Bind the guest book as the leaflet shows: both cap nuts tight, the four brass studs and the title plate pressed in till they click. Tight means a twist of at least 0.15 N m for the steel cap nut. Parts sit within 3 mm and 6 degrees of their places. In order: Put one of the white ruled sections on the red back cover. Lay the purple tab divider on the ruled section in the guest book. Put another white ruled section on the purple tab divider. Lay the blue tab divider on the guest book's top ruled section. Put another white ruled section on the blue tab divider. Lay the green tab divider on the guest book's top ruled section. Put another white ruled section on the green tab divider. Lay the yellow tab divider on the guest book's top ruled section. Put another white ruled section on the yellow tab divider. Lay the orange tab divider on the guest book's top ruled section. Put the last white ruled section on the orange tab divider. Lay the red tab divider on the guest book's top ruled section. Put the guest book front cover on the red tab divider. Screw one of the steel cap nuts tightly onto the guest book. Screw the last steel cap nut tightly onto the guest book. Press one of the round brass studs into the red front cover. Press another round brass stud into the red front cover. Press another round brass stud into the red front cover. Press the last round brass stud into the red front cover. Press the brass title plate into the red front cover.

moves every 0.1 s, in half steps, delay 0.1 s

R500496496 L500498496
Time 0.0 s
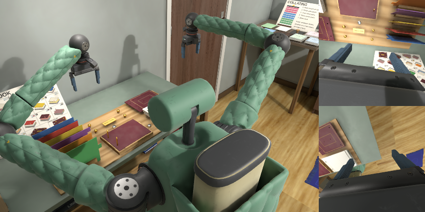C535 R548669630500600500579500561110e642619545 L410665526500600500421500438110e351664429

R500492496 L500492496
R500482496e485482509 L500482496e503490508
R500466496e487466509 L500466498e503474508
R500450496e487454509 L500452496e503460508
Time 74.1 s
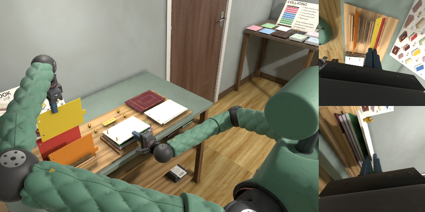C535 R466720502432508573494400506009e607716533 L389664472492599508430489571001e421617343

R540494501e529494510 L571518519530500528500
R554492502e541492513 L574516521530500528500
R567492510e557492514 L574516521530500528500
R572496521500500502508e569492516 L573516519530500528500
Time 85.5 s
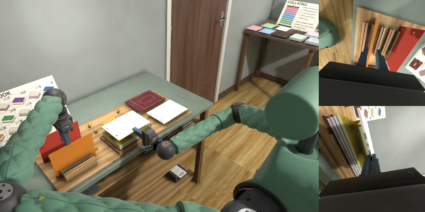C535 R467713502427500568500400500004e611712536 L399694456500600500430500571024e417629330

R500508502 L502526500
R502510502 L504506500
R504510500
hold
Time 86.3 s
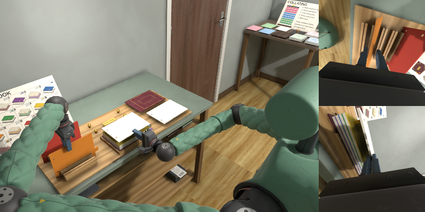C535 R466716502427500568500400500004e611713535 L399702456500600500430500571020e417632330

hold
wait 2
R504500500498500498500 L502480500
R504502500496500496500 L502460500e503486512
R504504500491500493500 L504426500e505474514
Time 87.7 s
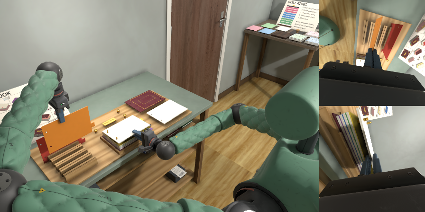C535 R466718502427508568494400506009e611713535 L401665457496600505430494571001e420617329

R526496500 L550512537528500526500
R540494501e529494508 L555516539530500528500e498508496
R552494503e539490512 L557516538530500528500
R565492510 L556516536530500528500
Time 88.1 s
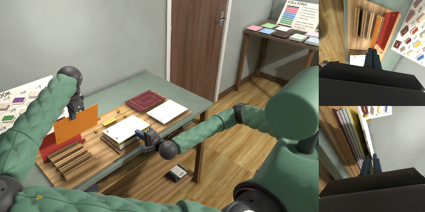C535 R471718502427508568494400506009e615712536 L410667464478595523433468568001e420618325

R572496521500500502506 L554518537530500528500
R577506547502502502500e589488514 L554518537530500530500
R583516569502502502500e603478515 L555516539530500530500
R583518581504502504500e611474513 L554514537528500528500
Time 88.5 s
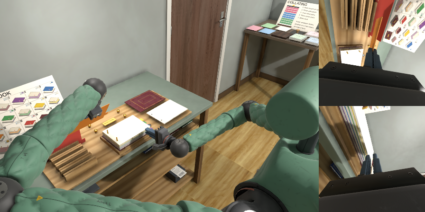C535 R485718507427507568495400505009e629710539 L421671472459581541443442558001e420619325

R586520585e615472507 L556514536528500528500
R586520585504502504500e610472501 L556514536530500528500
R584520583e602470495 L556514534530502528500
R584520583502504504500e602470493 L554518533530500528500
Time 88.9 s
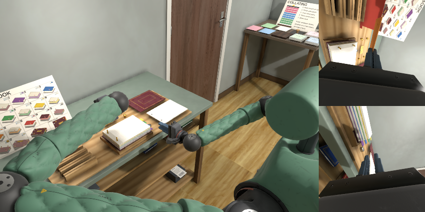C535 R501722524428504569497400503015e653704541 L432674480445562556456421544001e419622332

R584518583502504504500e594468490 L556524532530500528500
R581520577504502502500e587468488 L554542533528500526500
R575518571504502502500e577470487 L554560531526500526500
R553512551 L554578531524500525500
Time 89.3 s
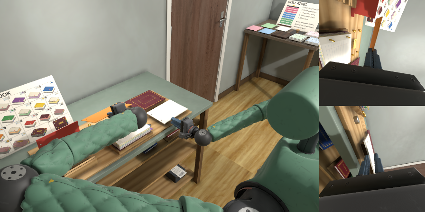C535 R518727541429501571499400501015e674697539 L443680487435537566473407526001e418630344

R528504528 L552588529524500523500e506582594
R509500507 L548592529524500523500e512588593
L550590527522500523500e518586595
L546580525519500519500e520580585
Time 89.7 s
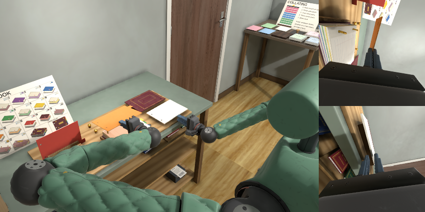C535 R526729549430500571500400500015e682694537 L454697494431515570489401510001e419645362

Re492500501 L541566521515500513500e521568571
L527546512509500507500e515548545
L514526505
L502508502
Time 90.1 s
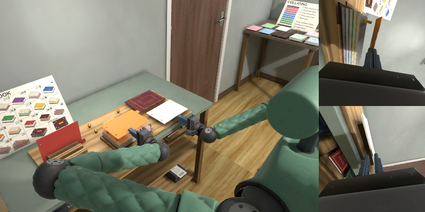C535 R526729549430500571500400500015e683694537 L462712499430501571499400500001e423658376

R500496498
hold
hold
hold
hold
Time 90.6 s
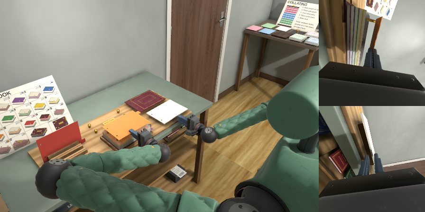C535 R526729549430500571500400500015e683694537 L462713499430500571499400500001e423659377

L500496496
R498496496 L498498494
R498496494 L498498494
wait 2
R500496498
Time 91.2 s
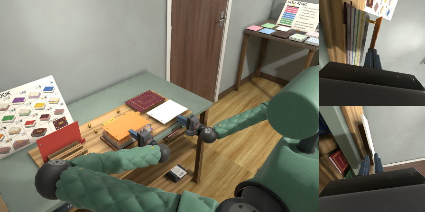C535 R526729548430500571500400500015e682694537 L462714499430500571499400500001e423659376

hold
R492496507 L500496498502500502500
R485496515 L500498496
R479496519 L500504496
R477496520 L498508498
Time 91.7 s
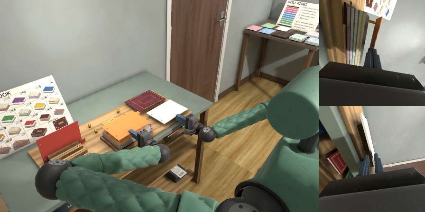C535 R524729550430500571500400500015e681694537 L462714499430499571500400499001e423660376

R483496515 L500510498
R489496509 L500510498
L502508496
hold
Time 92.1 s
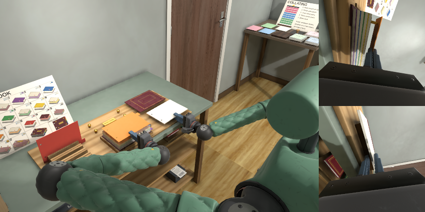C535 R521729553430500571500400500015e679695538 L462716499430499571500400499001e423661377

L500500498
R498496500502500500486
hold
hold
R498494500500500502500
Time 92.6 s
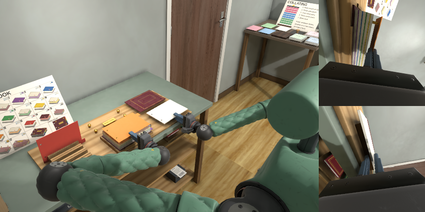C535 R521729553430500571500400500006e679695538 L462717499430499571500400499001e423662377

hold
R500496498
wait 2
L500496498500500500514
L500496498500500500507
hold
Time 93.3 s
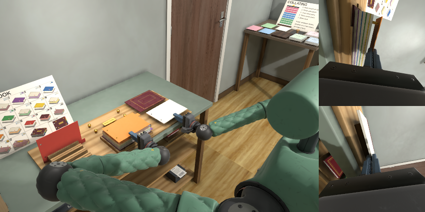C535 R520729554430500571500400500004e678695538 L462717499430500571500400500001e423662377

hold
L504498496
L514496497e505502514
L528496496e510506523
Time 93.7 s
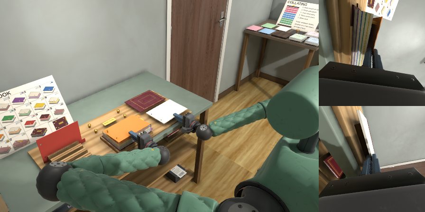C535 R520729554430500571500400500004e678695538 L462717499430500571500400500006e423662377

R500494498e490496505 L542494497e512508531
R496486494 L543490489498500498500e510504523
R487468485 L528476474494500494500
R474452472 L501464458487500489518
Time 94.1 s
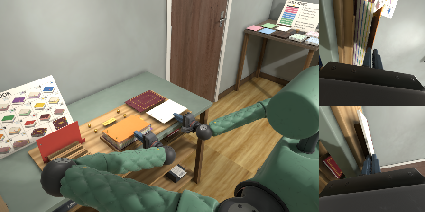C535 R520728554430500571500400500004e678694539 L469716498430500571500400500006e425662381

R455432459500502500500 L471452448481500479500
R440428446 L450446443474500474500
R430440434e409516518 L442442442472500472500e471430396
R425462427e399526515 L444442441470500472500e477424397
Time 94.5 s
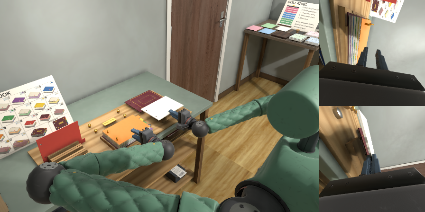C535 R512717546431500572500400501004e669694541 L465708489431519570487402513024e420654367

R421482423e388536507 L444442445470500472500e485430397
R416492417e380542500 L440446448470500470500e491440396
R416496415e377542492 L431458460472500470500e496452410
R416496413e377542486 L418474475472500472500e499462430
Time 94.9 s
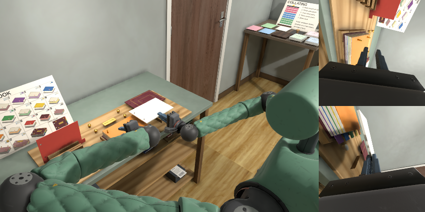C535 R496712531431500572500400501004e648700543 L453697478438546563468411533024e416639344

R416498415e379540482 L405486492470500472500
R418498417e380536478 L398496501470500470500
R423498421e386532473 L398498507470500470500
R433498430e398528471 L398496505470500472500
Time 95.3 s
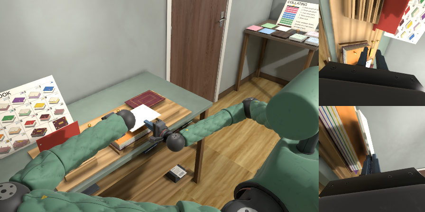C535 R478712514431500572500400501004e624708539 L434694475450570551451428550024e417631332

R448500445e422520475 L400494504470500472500
R468500464 L402494504472500472500
R487498481 L404494504472500472500
R497498492 L400494504470500472500
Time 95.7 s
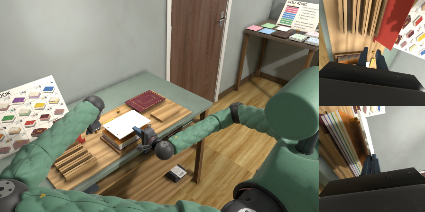C535 R466713502431500572500400500004e608712535 L413694476466588535439452563024e417628333

L402494504470500474500
L402492504472500474500
L402492504472498472500
L414492504474498476500e513512601
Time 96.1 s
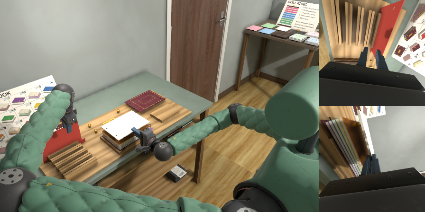C535 R466713501431500572500400501004e606712534 L391693477486598515432479570024e418630343

L440494502481500483500
L466490500489500491500
L486492499494500498500
R502496498
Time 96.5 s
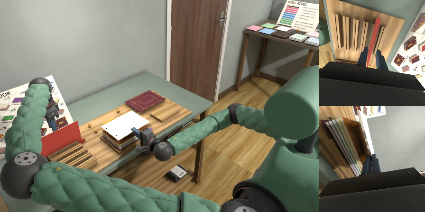C535 R465713501431500572500400501004e606712534 L377692478500600501430499571024e419631356

L504496500500500502500
hold
hold
hold
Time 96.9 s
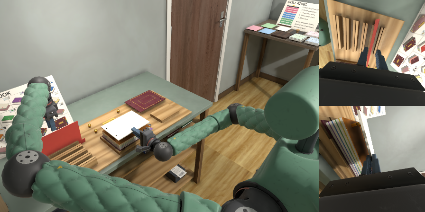C535 R466713501431500572500400500004e606712534 L376692478500600500430500571024e420630357

hold
R504496502 L506496502
R506496502
hold
hold
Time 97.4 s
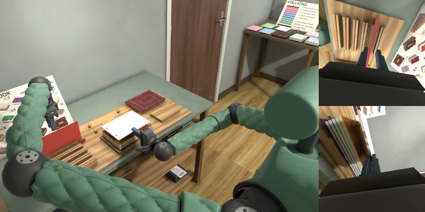C535 R466713501431500572500400501004e607712534 L377692478500600500430500571024e420630357

hold
R502498500502502500500 L502528500
R502500500 L502556500
R502504500 L502554500498500500500
R502508502 L504524500
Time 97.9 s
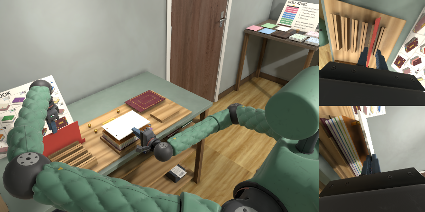C535 R466713501431500573500400500004e606713534 L377698478500600500430500571024e419634358

R504510500 L506504500
R504510500 Le503508522
hold
hold
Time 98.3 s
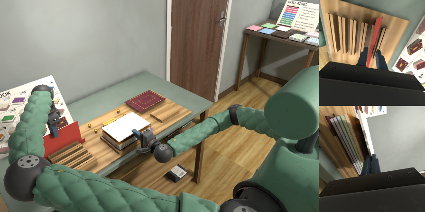C535 R466716502431500573500400500004e607714534 L377702478500600500430500571024e419635358

hold
L502496500500500500476
hold
hold
